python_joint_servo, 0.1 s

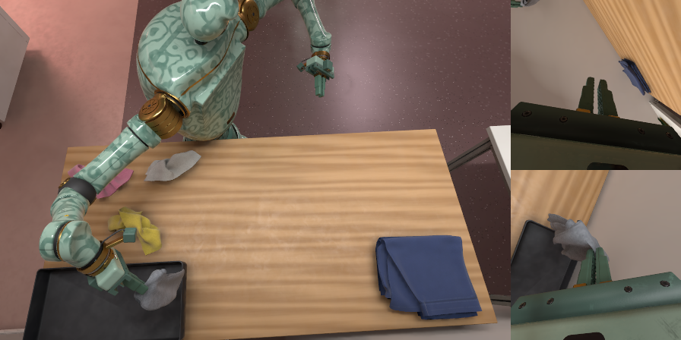R joints 124 109 -69 99 -133 120 -131, 327 -647 376, 60 -14 -79, 77 -17 62, 3. L joints 37 80 -44 128 161 -23 141, 445 179 225, 43 -89 -16, 64 42 -64, 8. Torso joints 280. Base. Camera 559 -502 1108, -18 31 -93, 87 49 0
right.servo_j([2.167, 1.901, -1.198, 1.725, -2.323, 2.090, -2.283])
right.gripper.move(0.003)
left.servo_j([0.647, 1.395, -0.763, 2.232, 2.803, -0.393, 2.466])
left.gripper.move(0.008)
torso.move(0.280)
base.move(0.000, 0.000, 0.000)

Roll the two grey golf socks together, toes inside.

right.servo_j([2.169, 1.902, -1.198, 1.726, -2.322, 2.088, -2.282])
right.gripper.move(0.000)
left.servo_j([0.639, 1.391, -0.755, 2.231, 2.780, -0.392, 2.425])
left.gripper.move(0.009)
